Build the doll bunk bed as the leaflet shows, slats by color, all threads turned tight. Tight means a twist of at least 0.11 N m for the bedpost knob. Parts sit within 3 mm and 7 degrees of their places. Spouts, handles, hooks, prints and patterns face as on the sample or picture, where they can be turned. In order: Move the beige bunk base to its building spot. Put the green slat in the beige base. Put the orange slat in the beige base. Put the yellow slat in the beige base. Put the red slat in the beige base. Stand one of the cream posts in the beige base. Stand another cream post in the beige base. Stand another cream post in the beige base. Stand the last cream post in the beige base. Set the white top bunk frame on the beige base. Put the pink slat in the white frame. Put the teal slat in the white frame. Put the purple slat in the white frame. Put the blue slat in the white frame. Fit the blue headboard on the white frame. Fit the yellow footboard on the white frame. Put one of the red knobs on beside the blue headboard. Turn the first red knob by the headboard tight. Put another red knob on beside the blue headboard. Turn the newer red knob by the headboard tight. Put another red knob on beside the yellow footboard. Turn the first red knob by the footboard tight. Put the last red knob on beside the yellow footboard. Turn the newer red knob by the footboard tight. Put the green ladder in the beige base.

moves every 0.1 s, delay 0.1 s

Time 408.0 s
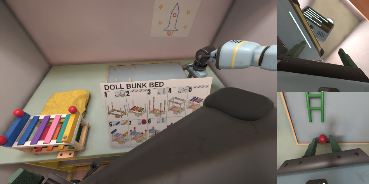C549 R580630378500600501467500594042e612543315 L459556248518402509407486534110e454620166 E470550

R500508500
R500504500
hold
hold
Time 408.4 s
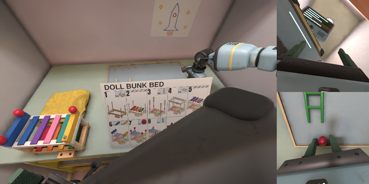C549 R580632378500600500467500594042e611543316 L459556248518402509407486534110e454620166 E470550

R500500500500500500460
R500500500500500500460
R500500500500500500465
hold
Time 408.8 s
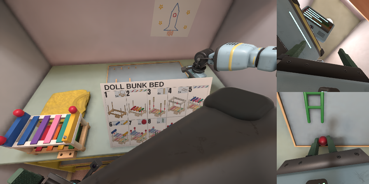C549 R580632378500600500467500594026e611543316 L459556248518402509407486534110e454620166 E470550

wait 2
R500488500
R500475500e506492495
R500462500
R500456500
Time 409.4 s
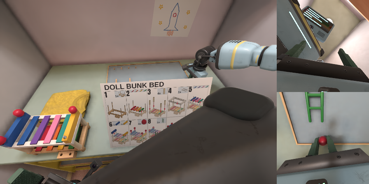C549 R580625377500600500467500594026e613541314 L459556247518402509407486534110e454620166 E470550

R500461500
R500473500
R500486500
hold
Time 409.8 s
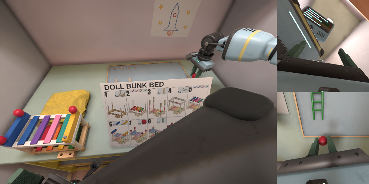C549 R580611378500600500467500594026e616539311 L459556248518402509407486534110e454620166 E470550

R500500500
hold
B499500501
B493502510
B481505527
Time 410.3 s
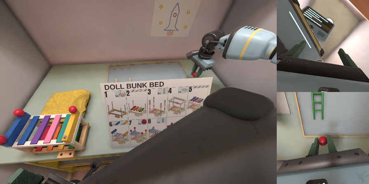C550 R580611377500600500467500594026e616539311 L459556247518402509407486534110e455620165 E470550

B467509544
B458511556
B454511562
B455510561
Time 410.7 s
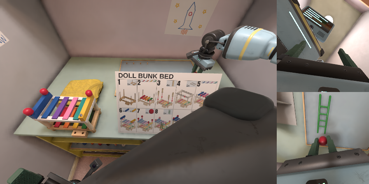C549 R580610378500600500467500594026e616539312 L459556248518402509407486534110e455620167 E470550

B462509552
B473507537
B487504519
hold
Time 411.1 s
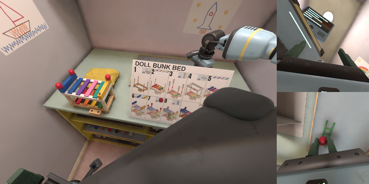C549 R580610378500600501467500594026e615540313 L459556248518402509407486534110e454621167 E470550

hold
hold
hold
hold
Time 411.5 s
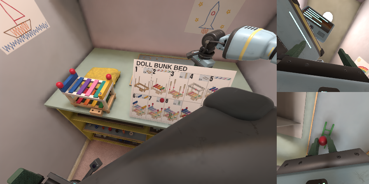C549 R580610378500600500467500594026e615539311 L459556247518402509407486534110e454620166 E470550

hold
hold
R497490501500499500500
R491479502500496500500
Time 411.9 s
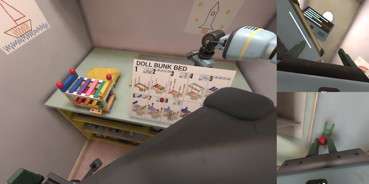C549 R579609378500600500467500594026e615539311 L459556247518402509407486534110e454620166 E470550

R472477506500487500500
R454482511500478500500
R443486514500473500500
R440488514500472500500
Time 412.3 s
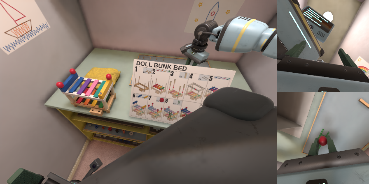C549 R562601382500600500442500581026e606536320 L459556247518402509407486534110e455620166 E470550

R440488514500472500500e457486528
R440487514500472500500
R439486513500471500500
R438488509500470500500
